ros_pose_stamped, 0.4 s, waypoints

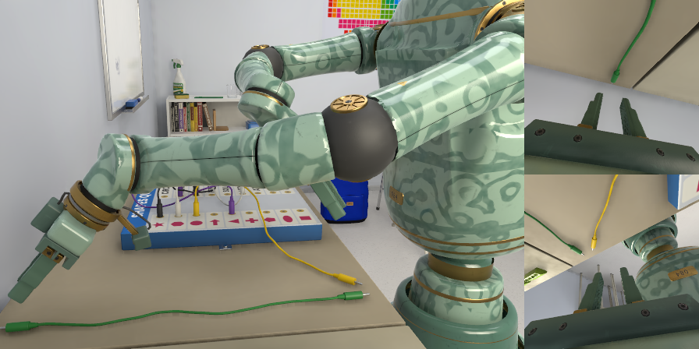R 316 120 119, -55 18 -82, -33 -94 2, 30. L 769 222 67, 67 7 -74, -8 100 2, 30. Base. Camera 540 781 359, -14 -95 -26, -99 14 1
right_pose: {position: {x: 0.3165, y: 0.1198, z: 0.1189}, orientation: {x: -0.940, y: 0.160, z: 0.298, w: 0.043}}
right_gripper: {position: 0.0295}
left_pose: {position: {x: 0.7692, y: 0.2221, z: 0.0672}, orientation: {x: -0.034, y: 0.933, z: 0.022, w: 0.358}}
left_gripper: {position: 0.0304}
base: {forward: 0.0000, left: 0.0000, turn_left: 0.000}

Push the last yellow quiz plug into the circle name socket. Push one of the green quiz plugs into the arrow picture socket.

right_pose: {position: {x: 0.3102, y: 0.1458, z: 0.0641}, orientation: {x: -0.876, y: 0.309, z: 0.351, w: 0.119}}
left_pose: {position: {x: 0.7732, y: 0.2263, z: 0.0466}, orientation: {x: -0.015, y: 0.926, z: 0.011, w: 0.378}}
base: {forward: 0.0000, left: 0.0007, turn_left: 0.000}
